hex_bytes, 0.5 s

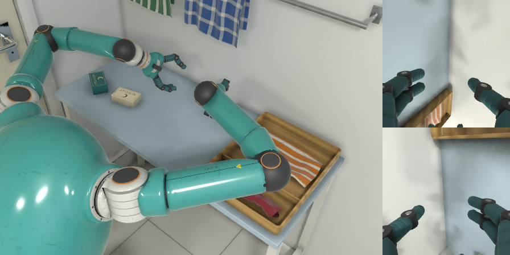R 103 813 1012, 23 66 71, -43 73 -53, 65, tips 0 -42 146, 12 41 146, -12 41 146. L -46 811 1141, 69 65 32, 48 -74 48, 65, tips 0 42 146, 12 -40 147, -12 -41 147. Base. Camera 966, 1 68 73, 100 -1 0

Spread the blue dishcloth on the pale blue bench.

7D96BD813AB66C47057A58008008008008008008008008008529417DD53B6D98F07A6800800800800800800800800800800800800
